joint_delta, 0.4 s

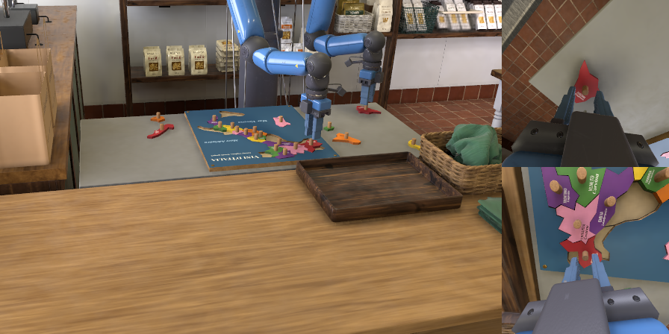R joints -15 24 78 0 -102 93, 563 -82 41, 0 0 -100, -98 -22 0, 25. L joints 16 -20 127 0 -107 19, 300 277 32, 0 0 -100, 57 -82 0, 38. Torso joints 752. Base. Camera 2026 -867 719, -84 33 -44, 35 94 4

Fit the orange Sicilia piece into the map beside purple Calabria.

R423515487500499394512 L501500500500500499500 B500500500
